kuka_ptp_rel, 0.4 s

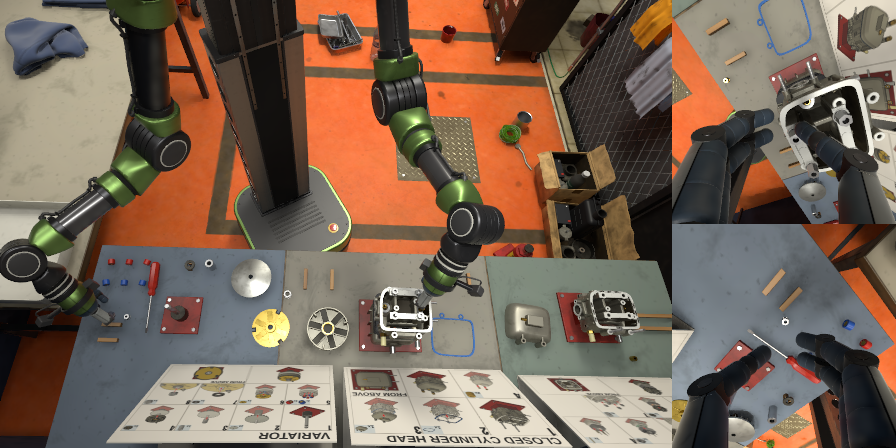R joints 67 11 82 40 -90 95, 325 -618 130, 0 0 -100, -94 -33 0, 25, tips 0 -22 145, 12 20 147, -12 20 147. L joints -11 29 76 30 -78 131, 665 59 249, 1 1 -100, 50 -87 0, 21, tips 0 20 146, 12 -18 146, -12 -18 146. Torso joints 791. Base. Camera 740 -253 1080, -34 23 -91, 48 88 4

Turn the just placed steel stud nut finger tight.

R: PTP_REL {A1 0.26, A2 -0.04, A3 0.08, A4 0.12, A5 -0.18, A6 -0.18}
R: GRIP(26.2)
L: PTP_REL {A1 -0.47, A2 -1.01, A3 1.91, A4 -0.33, A5 -0.48, A6 0.79}
L: GRIP(20.3)
SET_base({forward 0.3, left 0.1, turn_left 0.05})
